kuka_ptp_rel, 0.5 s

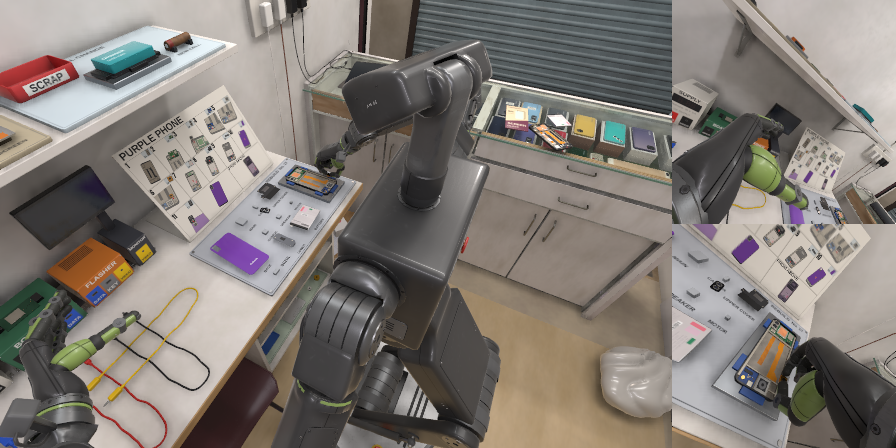R joints 44 89 -63 133 43 -53 59, 386 -333 39, 2 -1 -100, 100 1 2, 1, tips 17 34 106, 18 57 107, 6 44 67, -10 41 60, -22 41 54. L joints -6 47 51 115 109 -68 45, 384 374 309, 29 -94 -17, -95 -28 -11, 96, tips 15 12 123, 21 -106 124, 4 -106 125, -13 -107 122, -28 -104 102. Torso joints 445. Base. Camera -57 413 773, 33 -58 -75, -88 -48 -1

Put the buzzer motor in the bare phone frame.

R: PTP_REL {A1 -0.36, A2 0.95, A3 -0.34, A4 0.51, A5 -0.86, A6 0.03, A7 1.23}
R: GRIP(0.0)
L: PTP_REL {A1 -0.02, A2 -0.02, A3 0.05, A4 0.03, A5 0.01, A6 -0.02, A7 0.01}
